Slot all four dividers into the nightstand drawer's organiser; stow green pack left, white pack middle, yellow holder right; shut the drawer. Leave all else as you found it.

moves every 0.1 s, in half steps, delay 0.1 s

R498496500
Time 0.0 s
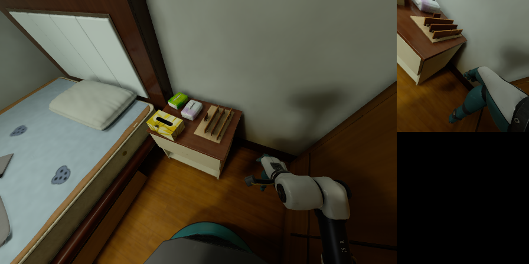C555 R554640292500600500517500599096t515488623i521606624m504606625r487607622l472604602e572622197 E511531

B500503501
B501510505
B503520510
R496496500 B504531516
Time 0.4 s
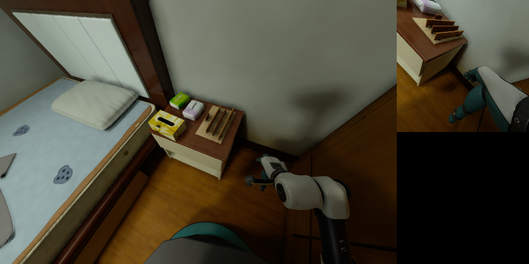C555 R551640293499600500517500599096t515488623i521606624m504606625r487607622l472604602e571622198 E511531

B505541520
B505548524
B506555527
B506561530
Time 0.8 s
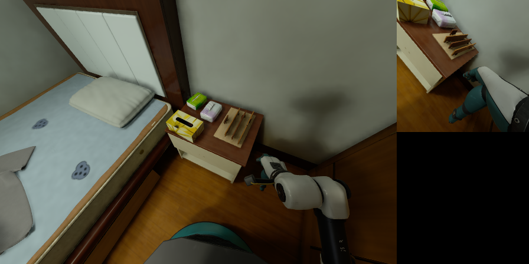C555 R545640296500600500513500599096t515488623i521606624m504606625r487607622l472604602e567623202 E511531

B506565533
B507567534
B507567534
B507566533
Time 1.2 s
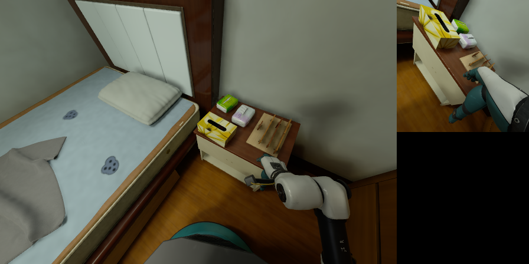C555 R544640296500600500513500599096t515488623i521606624m504606625r487607622l472604602e566623202 E511531

B506563532
B506559530
B505554527
R500498498 B505548524
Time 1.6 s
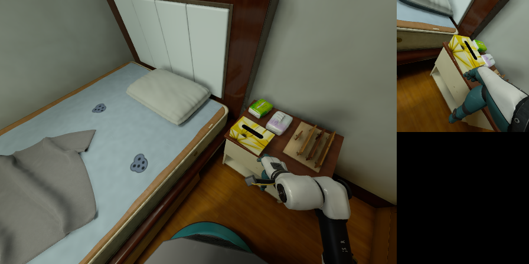C555 R547639293500600500515500599096t515488623i521606624m504606625r487607622l472604602e568622198 E511531

B505540520
B504530515
B502521510
B501511505
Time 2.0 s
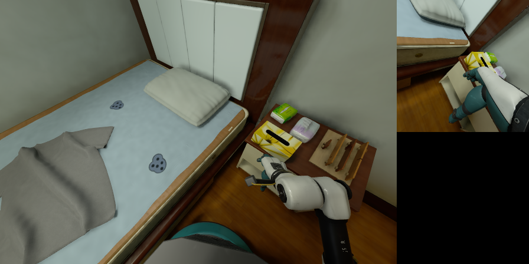C555 R555639292500600500516500599096t515488623i521606624m504606625r487607622l472604602e576622197 E511531

hold
hold
hold
hold
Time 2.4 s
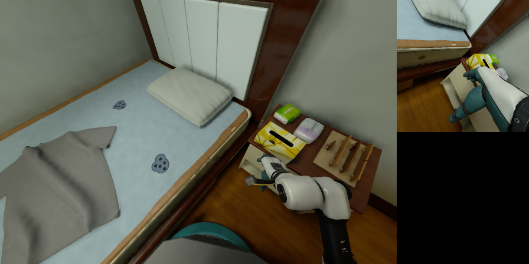C556 R550643288500600500517500599096t515488623i521606624m504606625r487607622l472604602e569625194 E511531

hold
hold
hold
E497500
E479500
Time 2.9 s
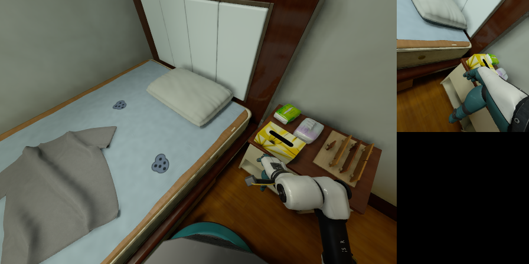C556 R550643288500600500517500599096t515488623i521606624m504606625r487607622l472604602e568625194 E511531

E449500
E415500
E389500
E377500
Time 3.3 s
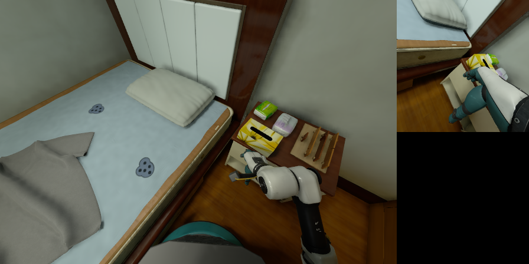C556 R548639297500600500506500600096t515488623i521606624m504606625r487607622l472604602e577622206 E497531

E383499
E407499
E442500
hold
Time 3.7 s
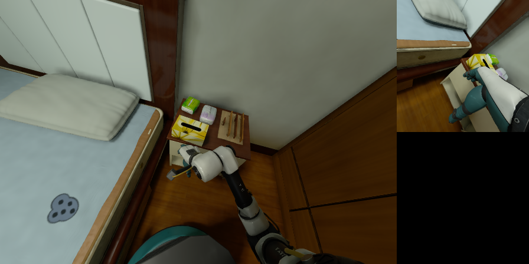C553 R511637312500600500462500593096t515488623i521606624m504606625r487607622l472604602e577620241 E472531

hold
hold
hold
hold
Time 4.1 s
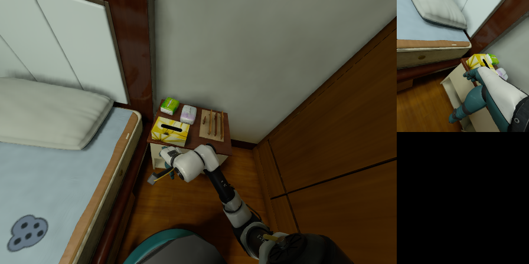C551 R495646311500600500449500586096t515488623i521606624m504606625r487607622l472604602e570629251 E467531

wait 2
Rt517509502i501507497m500503500r500501500
Rt548539497i502520490m500516497r499508497l499502499
Rt560569479i504529482m500529491r498521491l496506496
Rt540589459i505532475m500538481r496526486l492512490
Rt501582454i504521482m500531480r496527481l490514487
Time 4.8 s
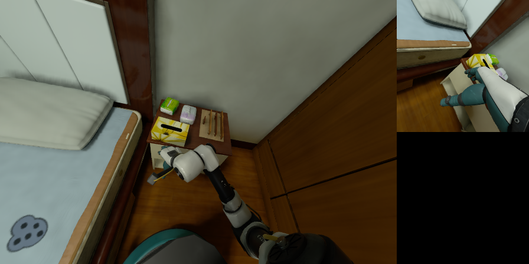C550 R495646311500600500449500586079t570534615i524628612m504628620r486621617l470607600e570629251 E467531

Rt482553468m501516488r497517486l492513486
Rt480526485i501503496m501505495r499506495l496506493
Rt489507497i499492506m500496503l498503496
Rt498500500i498470515m500479512r501488509l499499500
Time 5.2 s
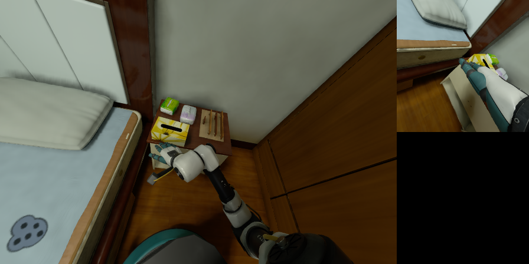C550 R495646311500600500449500586029t561602574i527642599m505651605r483641602l462618591e570629251 E467531

Rt504496503i497451510m500455514r502467513l502485507
Rt506494504i497451499m500447504r503449507l505466507
Rt505495503i498468492m500457494r503452496l506456499
Rm500476492r502472492
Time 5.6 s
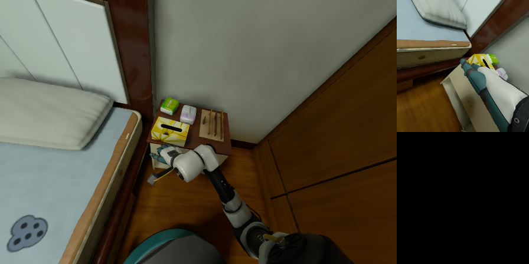C550 R495646311500600500449500586000t562599577i524595611m504608619r485608615l464602600e570629251 E467531

Rt501498501i500495498
Rt500499501r500496498l501496497
Rt507494501l500496503
Rt507496495r500498499l502496503
